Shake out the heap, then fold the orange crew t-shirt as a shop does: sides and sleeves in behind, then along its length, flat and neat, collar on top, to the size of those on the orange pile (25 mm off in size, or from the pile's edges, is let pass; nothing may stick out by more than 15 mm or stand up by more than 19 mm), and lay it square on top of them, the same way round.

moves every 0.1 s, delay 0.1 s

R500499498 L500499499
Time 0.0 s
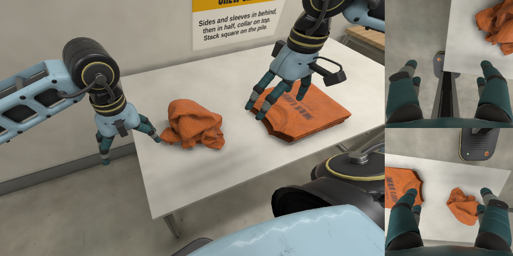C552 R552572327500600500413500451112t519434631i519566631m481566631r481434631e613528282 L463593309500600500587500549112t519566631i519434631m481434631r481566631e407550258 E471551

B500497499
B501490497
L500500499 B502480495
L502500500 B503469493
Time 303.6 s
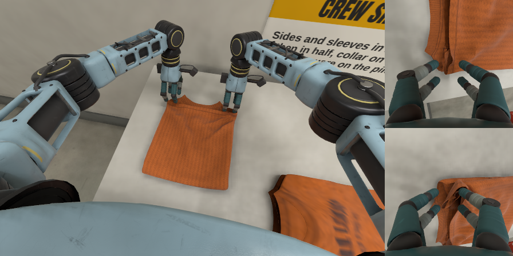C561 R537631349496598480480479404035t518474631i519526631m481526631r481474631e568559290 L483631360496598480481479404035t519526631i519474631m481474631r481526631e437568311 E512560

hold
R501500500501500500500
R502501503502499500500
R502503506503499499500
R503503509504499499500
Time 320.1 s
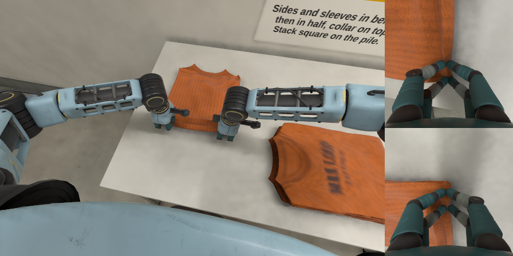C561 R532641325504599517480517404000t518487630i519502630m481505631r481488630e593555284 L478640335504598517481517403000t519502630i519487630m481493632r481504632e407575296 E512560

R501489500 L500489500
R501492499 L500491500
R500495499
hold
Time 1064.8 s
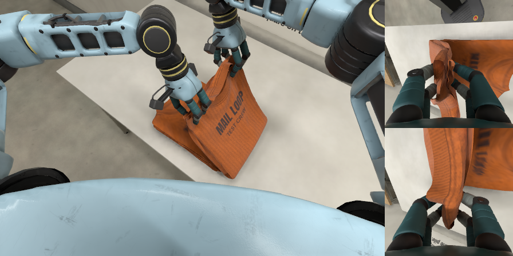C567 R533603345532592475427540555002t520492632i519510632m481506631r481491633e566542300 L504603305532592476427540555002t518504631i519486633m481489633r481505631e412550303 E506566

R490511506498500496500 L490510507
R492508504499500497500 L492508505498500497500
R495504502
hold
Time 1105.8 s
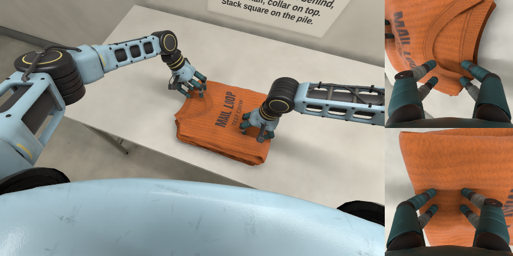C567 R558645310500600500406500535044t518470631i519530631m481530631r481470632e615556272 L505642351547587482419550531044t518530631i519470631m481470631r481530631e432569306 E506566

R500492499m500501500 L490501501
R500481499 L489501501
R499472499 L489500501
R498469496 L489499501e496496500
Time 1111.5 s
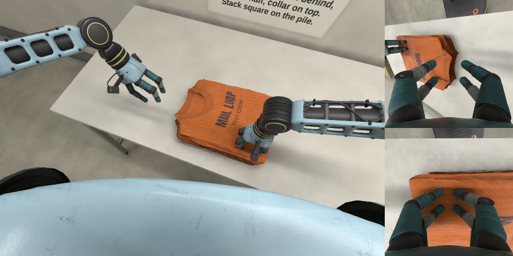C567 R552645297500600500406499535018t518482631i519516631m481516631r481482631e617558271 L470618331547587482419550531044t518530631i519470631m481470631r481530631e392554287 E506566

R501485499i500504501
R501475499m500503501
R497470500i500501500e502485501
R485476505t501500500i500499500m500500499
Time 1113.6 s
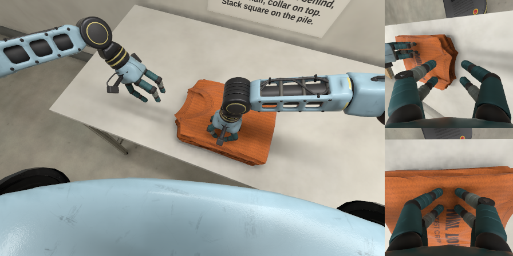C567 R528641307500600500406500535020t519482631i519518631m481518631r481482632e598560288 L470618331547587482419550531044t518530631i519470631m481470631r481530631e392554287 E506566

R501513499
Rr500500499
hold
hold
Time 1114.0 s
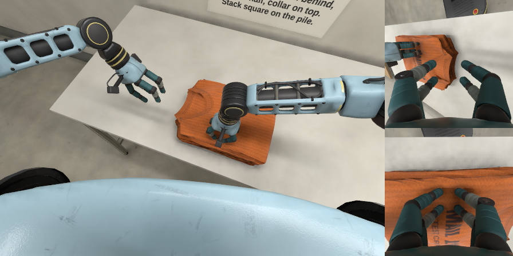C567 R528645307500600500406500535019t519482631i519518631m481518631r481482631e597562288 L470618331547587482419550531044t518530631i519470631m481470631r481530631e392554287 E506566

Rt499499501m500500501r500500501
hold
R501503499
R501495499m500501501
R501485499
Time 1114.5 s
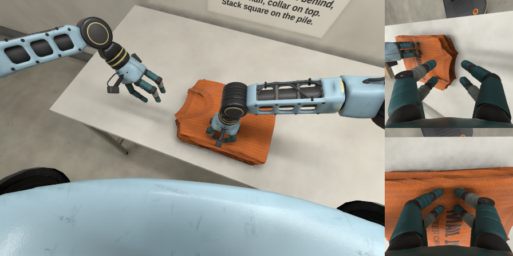C567 R528645307500600500406500535019t518482631i519518631m481518631r481482631e597562289 L470618331547587482419550531044t518530631i519470631m481470631r481530631e392554287 E506566

R501475499r500499501
R502470501t501500500
R504477513
R507487527
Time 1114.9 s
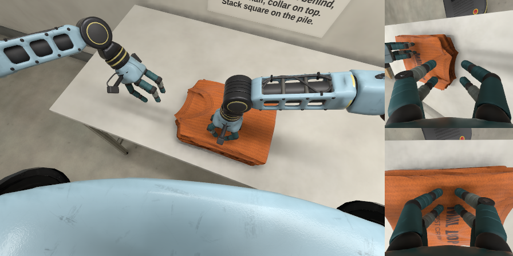C567 R528637307499600500406499535020t518482632i519518631m481519632r481481632e599559288 L470618331547587482419550531044t518530631i519470631m481470631r481530631e392554286 E506566

R510495538r500501500
R511500540
R508509529e493502504
R505519515e492505504
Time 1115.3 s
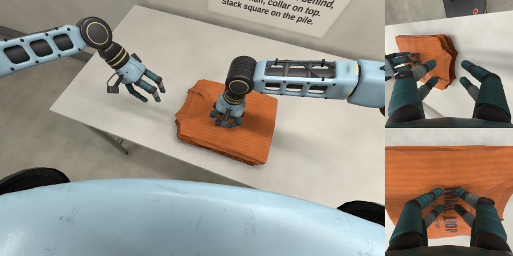C567 R531635319499600499406500535020t519482632i519518631m481519632r481482632e598557288 L470618331547587482419550531044t518530631i519470631m481470631r481530631e392554286 E506566

R502525504
R501526500
R501520499
R501514499
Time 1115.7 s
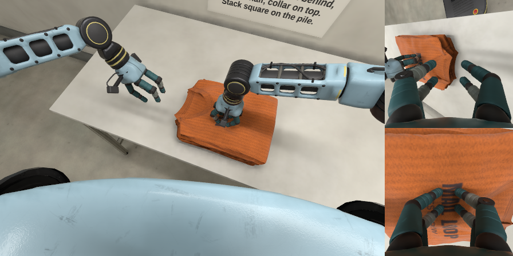C567 R532643321500600499406500535020t519482632i519518631m481519632r481482631e596559289 L470618331547587482419550531044t518530631i519470631m481470631r481530631e392554286 E506566

hold
Rm500499499r500499500
Rt499499500i500501500
hold
Rr500499500
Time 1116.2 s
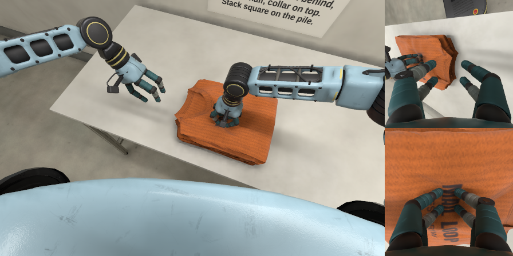C567 R532645322499600500406500535019t518482631i519517630m481518631r481482631e595561290 L470618331547587482419550531044t518530631i519470631m481470631r481530631e392554287 E506566

R501503498
R501495498
R501485499i500502501r500499500
R501475499
R501470499
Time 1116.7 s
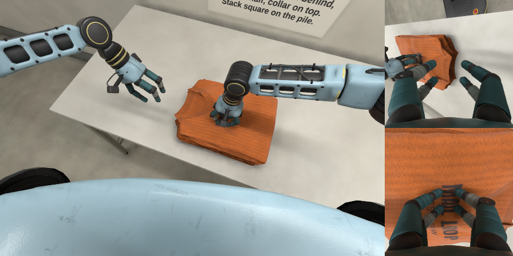C567 R532642321499600500406500535020t518482631i519518631m481518631r481482631e596560289 L470618331547587482419550530044t518530631i519470631m481470631r481530631e392554287 E506566

R500476498t501500500i500500501
Ri500499500
hold
R501499499r500501500
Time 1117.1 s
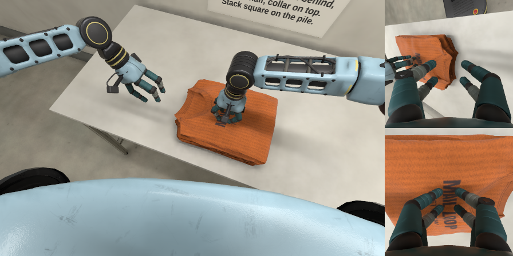C567 R532635321499600500406499535020t519482631i519518632m481518631r481481631e598557289 L470618331547587482419550531044t518530631i519470631m481470631r481530631e392554287 E506566

hold
hold
hold
R503494498t500494500i500506500m500507500r500494500 L500498498t500506500i500495500m500494500r500506500
R507488498t500482500i500518500m500518500r500482500 L500496499t500518500i500483500m500482500r500517500
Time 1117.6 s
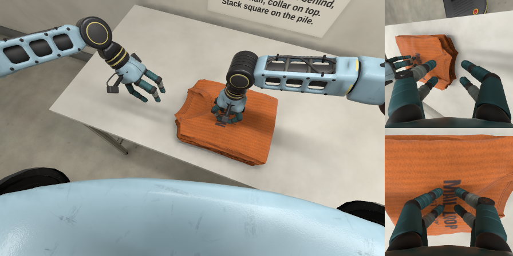C567 R532635321499600500406500535020t519482631i519518631m481518631r481482631e598557289 L470618331547587482419550531044t518530631i519470631m481470631r481530631e392554286 E506566

R512479498t500471500i500529500m500529500r500471500 L500492499t500528500i500472500m500471500r500528500
R517473497t500465500i500536500m500536500r500463500 L501490499t500530500i500469500m500469500r500531500
R520471496t500472500i500534499m500533500r500466500 L501489498t500520499r500522499
R522473494500500499500t500482500m500523499r500477499e518485488 L501490498
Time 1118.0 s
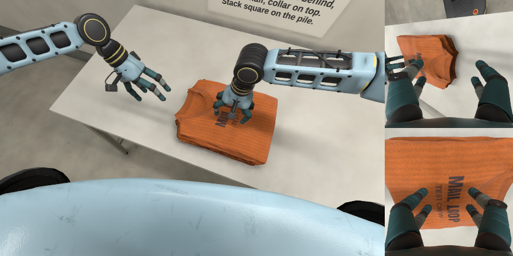C567 R536628321499600500406499535085t519448632i519549633m481549632r481451632e601554287 L470616331547587482419550531104t518561632i519441632m481441632r481559632e392553286 E506566

R523477494501500500500t500490499e520487485 L501490499
R525482493501500502500e521489482 L501491499501500501500
R526485493501500505500 L500492499501500503500
R528487492502500506500 L500493498502499504500
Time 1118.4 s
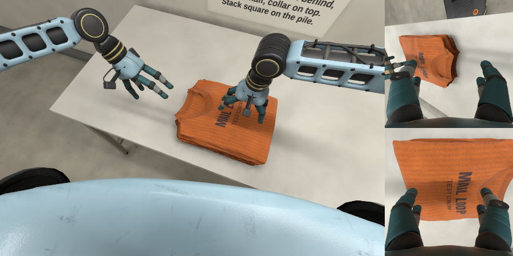C567 R543621319498600501406498535112t519434631i519566631m481566631r481434631e608550282 L470613331546587483419549531112t518566631i519434631m481434631r481565631e392552286 E506566

R529488492503500507500 L499493497502500504500
R530489491503500508500 L499493497502500504500
R531490490503500508500 L497493496501500504500
R532491489503500508500 L497494496501500504500
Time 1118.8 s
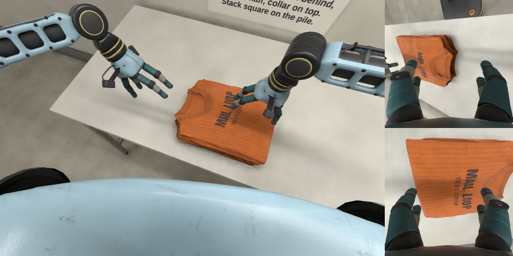C567 R553617317490599505407489535112t519434631i519566631m481566631r481434631e618548271 L469611330542589485416545532112t518566631i519434631m481434631r481566631e391551286 E506566

R533492489503500507500 L496494496501500504500
R534492488502500508500 L496494495502500504500
R535493488502500508500 L495495495502500504500
R536494487502500508500 L495496495502500504500
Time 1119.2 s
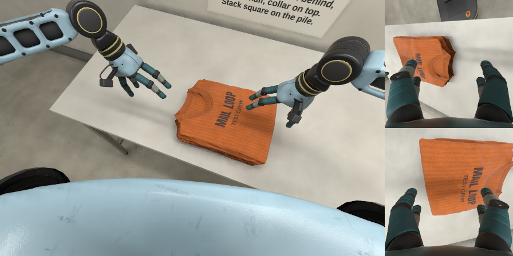C567 R563614314480598508408479534112t519434631i519566631m481566631r481434631e626548257 L468609329538591486414540532112t518566631i519434631m481434631r481566631e391550286 E506566

R537496487503500507500 L494496494501500504500
R537497486503500507500 L494497494501500504500
R533498488503500506500 L494497495501500503500
R526498490502500505500 L496498496501500503500
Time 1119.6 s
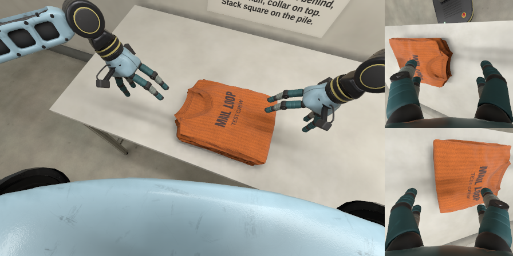C567 R575613310472595511411469533112t519434631i519566631m481566631r481434631e630547241 L466608328534593488413536533112t518566631i519434631m481434631r481566631e390549285 E506566

R516499494 L497499497
hold
L499500499
R500500499
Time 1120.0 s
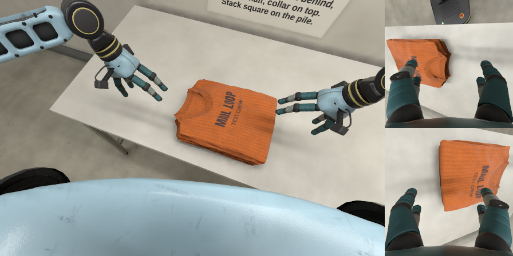C567 R581613308468594512412466533112t519434631i519566631m481566631r481434631e630547233 L465608327532594488412534533112t518566631i519434631m481434631r481566631e389549284 E506566

hold
hold
hold
hold
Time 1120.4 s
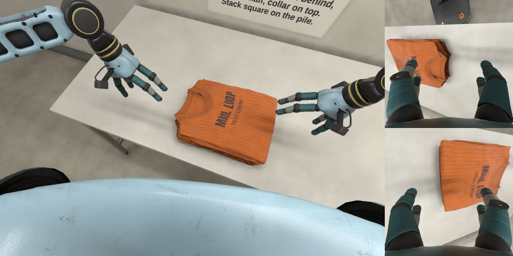C567 R581613308468594512412466533112t519434631i519566631m481566631r481434631e630547233 L465608327532594488412534533112t518566631i519434631m481434631r481566631e389549284 E506566

hold
hold
hold
hold
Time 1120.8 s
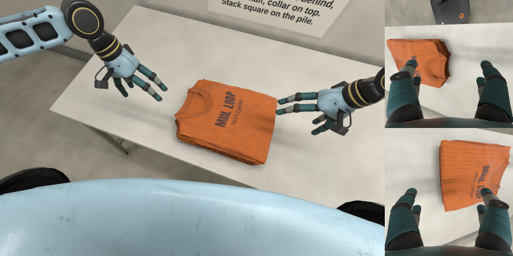C567 R581613308468594512412466533112t519434631i519566631m481566631r481434631e630547233 L465608327532594488412534533112t518566631i519434631m481434631r481566631e389549284 E506566

done
